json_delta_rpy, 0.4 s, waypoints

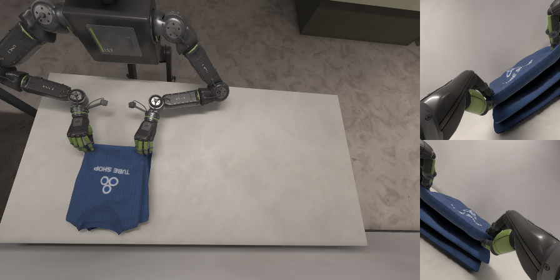R 459 -142 874, 70 14 -70, 69 13 71, 4, tips 18 32 125, 23 51 126, 3 50 126, -13 48 122, -28 49 110. L 468 70 875, 69 -15 -71, -69 18 -70, 3, tips 11 -32 125, 20 -49 125, 3 -51 127, -13 -47 122, -28 -49 109. Base. Camera 689 292 1740, -31 10 -95, 1 100 10

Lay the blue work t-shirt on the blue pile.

{"right": {"position": {"x": -9.2, "y": -0.2, "z": -7.1}, "grip": 0.00, "thumb": {"thumb_x": -1.0, "thumb_y": 28.8, "thumb_z": -11.1}, "index": {"index_x": -3.8, "index_y": -16.5, "index_z": -6.9}, "middle": {"middle_x": 1.5, "middle_y": -7.0, "middle_z": -4.4}, "ring": {"ring_x": 0.1, "ring_y": 0.0, "ring_z": -0.3}, "little": {"little_x": 0.2, "little_y": 0.4, "little_z": 0.0}}, "left": {"position": {"x": -8.9, "y": -0.3, "z": -5.5}, "rotation": {"roll": -0.1, "pitch": 0.0, "yaw": 0.0}, "grip": 0.00, "thumb": {"thumb_x": 6.5, "thumb_y": -26.3, "thumb_z": -10.1}, "index": {"index_x": -1.4, "index_y": 14.2, "index_z": -6.3}, "middle": {"middle_x": 1.2, "middle_y": 10.7, "middle_z": -5.8}, "ring": {"ring_x": 0.2, "ring_y": -0.3, "ring_z": -0.3}, "little": {"little_x": 0.5, "little_y": -0.5, "little_z": 0.0}}, "base": {"forward": -0.1, "left": 0.1, "turn_left": 0.0}}
